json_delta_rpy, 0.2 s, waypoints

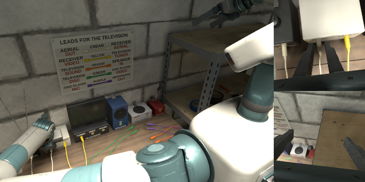R 551 -329 621, 79 14 -59, 7 -99 -14, 128. L 667 460 43, 44 0 -90, -1 -100 0, 27. Base. Camera -127 425 817, 74 -43 -52, -48 -87 3

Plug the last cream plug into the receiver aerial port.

{"right": {"position": {"x": -0.4, "y": -0.4, "z": 0.0}, "rotation": {"roll": 0.0, "pitch": -0.1, "yaw": 0.0}}, "left": {"position": {"x": 0.0, "y": 0.1, "z": -0.3}, "rotation": {"roll": -0.3, "pitch": -0.1, "yaw": -0.3}, "grip": 0.23}, "base": {"forward": -0.4, "left": 0.3, "turn_left": 0.0}}
